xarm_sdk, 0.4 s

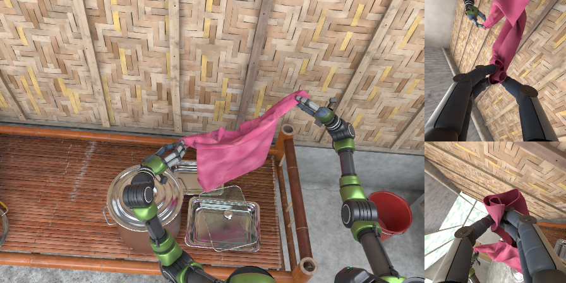R 858 8 723, 49 85 17, 51 -12 -85, 0, tips 0 -3 146, 12 5 147, -12 5 148. L 590 449 723, 70 -70 14, 68 60 -42, 0, tips 0 6 146, 12 -7 148, -12 -6 147. Camera -176 384 1783, 60 -3 -80, 4 -100 7
right.set_servo_cartesian([858.1, 7.6, 723.5, -78.5, -29.8, -35.9])
right.set_gripper_position(0)
right.move_thumb(0.0, -2.9, 145.6)
right.move_index(11.5, 5.0, 147.1)
right.move_middle(-11.5, 5.5, 147.8)
left.set_servo_cartesian([589.9, 449.4, 723.1, -71.5, 63.9, -117.9])
left.set_gripper_position(0)
left.move_thumb(0.0, 5.8, 146.0)
left.move_index(11.5, -6.6, 147.6)
left.move_middle(-11.5, -5.6, 147.1)

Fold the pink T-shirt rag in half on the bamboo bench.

right.set_servo_cartesian([813.8, 47.4, 728.2, -78.9, -39.0, -41.6])
right.move_thumb(0.0, 26.8, 125.5)
right.move_index(11.5, -19.3, 133.1)
right.move_middle(-11.5, -20.5, 132.8)
left.set_servo_cartesian([602.7, 416.4, 728.6, -73.8, 65.6, -111.9])
left.move_thumb(0.0, -25.4, 125.6)
left.move_index(11.5, 19.5, 133.3)
left.move_middle(-11.5, 18.8, 133.2)
